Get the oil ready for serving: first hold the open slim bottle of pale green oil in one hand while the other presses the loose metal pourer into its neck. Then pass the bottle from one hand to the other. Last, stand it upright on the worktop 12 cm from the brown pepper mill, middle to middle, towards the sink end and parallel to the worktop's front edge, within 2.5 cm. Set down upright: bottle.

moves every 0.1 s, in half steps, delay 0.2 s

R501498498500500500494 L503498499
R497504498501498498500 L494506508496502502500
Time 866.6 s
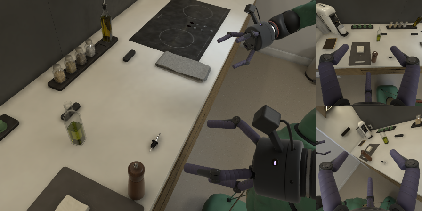C547 R566606412413519455455505589102e684543411 L527585302420545540521459588102e661546288

R487514494501498496487 L483520522491504503497
R474528488501496491500 L465540542481508507500
R463542483502494487485 L452556559475512510496
R454552479502490482500 L441568571468516512500
R448562478504490479491 L436574580465516513500
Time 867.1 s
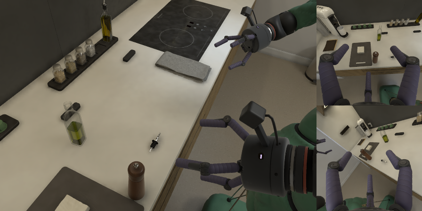C547 R564609410414522454454506589087e681543413 L523590306420546540525465590102e659546285

R443568474503488478500 L433578583464516515500
R441570473504488476490 L434580586464516515500
R441570473503488478500 L434580586463518516500
R442568476505488477490 L434578586463518516500
R443568474504488479500 L434576586463518516497
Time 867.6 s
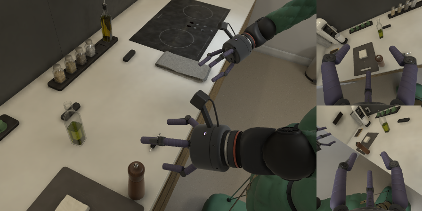C547 R552623405423536448448512585064e666544422 L509606323421549537538491592098e638545276

R443568474504490476491 L434576586464516515500
R443570474503490478500 L434578586464518515500
R442570476504490476490 L432578585464518515500
R443570474503488478500 L432578585463518516500
R443568474503488478490 L432578585463516516500
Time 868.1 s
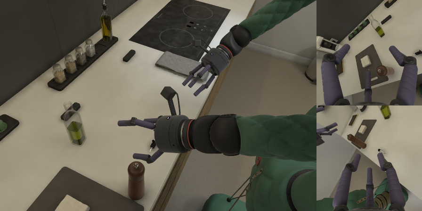C547 R539638400435550443444519580046e646549428 L494623340421551534549520585098e611548281

R443568474504488479500 L434578586463516516500
R443568474505488477491 L432578585463516516497
R444570475505488477500 L432578585464518515500
R448572473503490478500 L432578582464518515500
R455572473503490481500 L432582577464518515500
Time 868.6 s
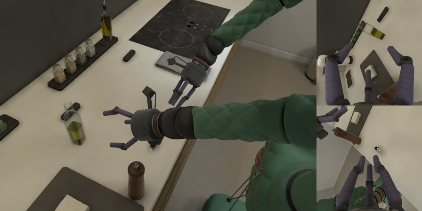C547 R526653394450561439440526576023e625557430 L479641358419551530555547569092e585555295

R466570475502492482500 L435588570463518516500
R477562477503492485500 L443592554464516515500
R487556480503494488500 L454590534468514512500
R493546481501496491500 L465576517475512510500
R497536486502496494500 L474560507482508510500
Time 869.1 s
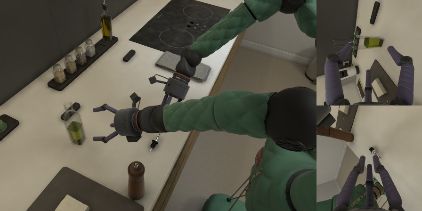C547 R518669389464569437439534572023e607568429 L465659373418551526557568547092e565569311

R499522490501498496500 L483538503488506507500
hold
L500504500
hold
L503498499
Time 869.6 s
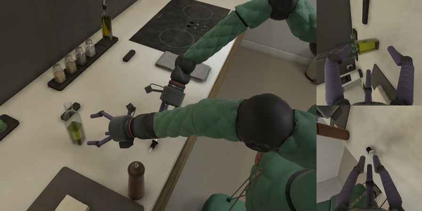C547 R517675387468571437439536571023e601573428 L460670375417550525556575536092e557578316

hold
hold
hold
R503496499 L503494499
R504494501 L506492499
hold
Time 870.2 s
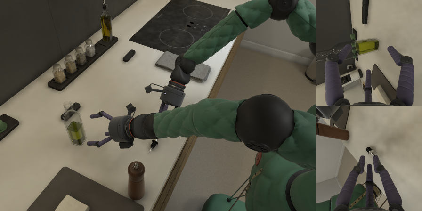C547 R517675387468571437439535571023e601573428 L460670375417550525556575536092e557579316

hold
hold
R501500498 L497498501
R499510494 L481506507
R496524488 L463516512
R494534484 L445524519
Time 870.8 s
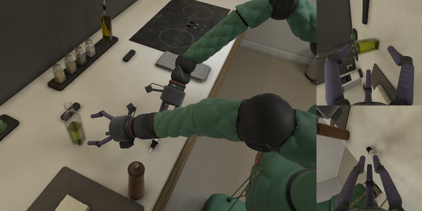C547 R517675387468571437439535571023e602572428 L460670375417550525556575536092e557578316

R493538481 L432528523
R495534482 L430524523
R495528485 L435516522499500502500
R496520488 L445508519
R498516489 L455504514
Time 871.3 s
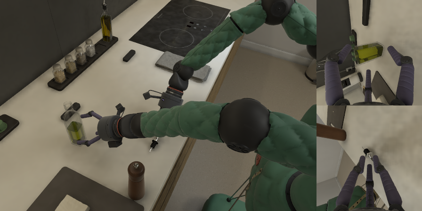C547 R515682384468571437439536571023e598577427 L449675378417550525556575536092e551587320

R498510492 L473500508
hold
L499496502
R503498499500500500477 L502494501500500500460
R503498499 L502496501500500500460
